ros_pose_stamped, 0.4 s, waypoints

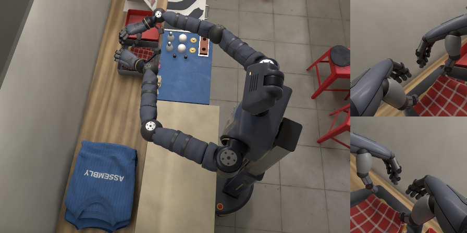R 765 -176 512, 24 50 -83, 63 57 52, 44, tips 15 17 124, 21 76 125, 4 76 125, -13 77 121, -27 78 109. L 737 -100 510, 51 -23 -83, -85 3 -53, 44, tips 15 -17 124, 21 -77 125, 4 -77 125, -13 -77 122, -28 -78 109. Base. Camera 140 578 1784, 16 -36 -92, -90 -44 1
right_pose: {position: {x: 0.7646, y: -0.1761, z: 0.5117}, orientation: {x: 0.362, y: 0.887, z: 0.288, w: 0.018}}
right_gripper: {position: 0.0442}
right_thumb: {thumb_x: 0.0152, thumb_y: 0.0170, thumb_z: 0.1242}
right_index: {index_x: 0.0209, index_y: 0.0762, index_z: 0.1252}
right_middle: {middle_x: 0.0037, middle_y: 0.0764, middle_z: 0.1251}
right_ring: {ring_x: -0.0127, ring_y: 0.0770, ring_z: 0.1215}
right_little: {little_x: -0.0274, little_y: 0.0784, little_z: 0.1091}
left_pose: {position: {x: 0.7372, y: -0.0999, z: 0.5105}, orientation: {x: -0.645, y: 0.707, z: -0.267, w: 0.118}}
left_gripper: {position: 0.0444}
left_thumb: {thumb_x: 0.0147, thumb_y: -0.0174, thumb_z: 0.1242}
left_index: {index_x: 0.0210, index_y: -0.0767, index_z: 0.1250}
left_middle: {middle_x: 0.0043, middle_y: -0.0768, middle_z: 0.1251}
left_ring: {ring_x: -0.0127, ring_y: -0.0771, ring_z: 0.1216}
left_little: {little_x: -0.0279, little_y: -0.0784, little_z: 0.1093}
base: {forward: 0.0000, left: 0.0000, turn_left: 0.000}

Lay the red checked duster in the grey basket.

right_pose: {position: {x: 0.7392, y: -0.1857, z: 0.5573}, orientation: {x: 0.384, y: 0.905, z: 0.183, w: -0.030}}
right_gripper: {position: 0.0446}
right_thumb: {thumb_x: 0.0154, thumb_y: 0.0171, thumb_z: 0.1242}
right_index: {index_x: 0.0210, index_y: 0.0768, index_z: 0.1253}
right_middle: {middle_x: 0.0037, middle_y: 0.0765, middle_z: 0.1252}
right_ring: {ring_x: -0.0127, ring_y: 0.0773, ring_z: 0.1215}
right_little: {little_x: -0.0273, little_y: 0.0786, little_z: 0.1090}
left_pose: {position: {x: 0.7121, y: -0.1088, z: 0.5562}, orientation: {x: -0.672, y: 0.716, z: -0.186, w: 0.034}}
left_gripper: {position: 0.0443}
left_thumb: {thumb_x: 0.0146, thumb_y: -0.0168, thumb_z: 0.1241}
left_index: {index_x: 0.0209, index_y: -0.0765, index_z: 0.1255}
left_middle: {middle_x: 0.0046, middle_y: -0.0775, middle_z: 0.1248}
left_ring: {ring_x: -0.0125, ring_y: -0.0766, ring_z: 0.1211}
left_little: {little_x: -0.0279, little_y: -0.0785, little_z: 0.1093}
